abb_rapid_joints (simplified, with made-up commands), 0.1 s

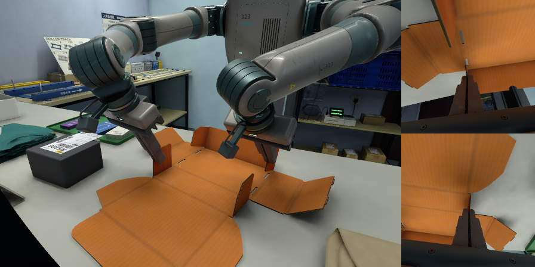R joints 80 11 -90 42 -76 102 -135, 678 -117 50, -46 11 -88, -23 -97 0, 2. L joints 85 13 -108 58 117 -108 32, 576 137 60, -66 16 -74, -23 -97 0, 2. Torso joints 692. Base. Camera 1093 171 311, -86 -36 -37, -40 92 2
T_ROB_R: MoveAbsJ [80.1,10.9,-90.0,41.8,-75.5,101.8,-134.9], v10, fine, tool0;
T_ROB_R: g_MoveTo 1.8;
T_ROB_L: MoveAbsJ [84.7,12.5,-107.5,58.1,117.5,-107.8,31.8], v10, fine, tool0;
T_ROB_L: g_MoveTo 1.8;
Set_torso [692.2];
Set_base [0.0,0.0,0.0];

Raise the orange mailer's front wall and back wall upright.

T_ROB_R: MoveAbsJ [80.0,10.7,-90.0,41.4,-75.5,101.7,-135.2], v20, fine, tool0;
T_ROB_R: g_MoveTo 0.0;
T_ROB_L: MoveAbsJ [88.6,20.4,-107.2,76.6,113.3,-95.6,41.0], v800, fine, tool0;
T_ROB_L: g_MoveTo 0.2;
Set_torso [693.3];
Set_base [-0.1,0.0,0.0];
